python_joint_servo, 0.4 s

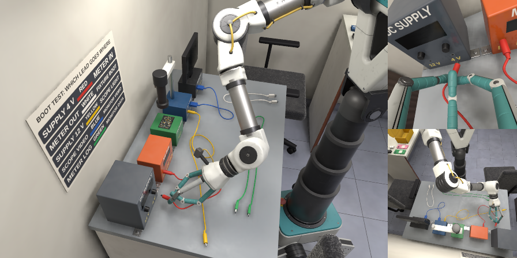R joints 74 1 -131 90 19 -74 -78, 610 122 843, 76 -1 -65, -59 -44 -68, 10, tips 0 -8 199, 3 5 196, 18 -10 179. Torso joints 469. Base. Camera 625 592 1635, -12 -69 -71, -99 16 0
arm.servo_j([1.286, 0.012, -2.290, 1.567, 0.324, -1.297, -1.354])
arm.gripper.move(0.010)
arm.move_thumb(0.000, -0.008, 0.199)
arm.move_index(0.003, 0.005, 0.196)
arm.move_middle(0.018, -0.010, 0.179)
torso.move(0.469)
base.move(0.000, 0.000, 0.000)

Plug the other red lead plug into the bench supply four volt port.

arm.servo_j([1.283, 0.022, -2.299, 1.568, 0.292, -1.284, -1.358])
arm.gripper.move(0.006)
arm.move_thumb(0.000, -0.002, 0.197)
arm.move_index(-0.005, -0.004, 0.191)
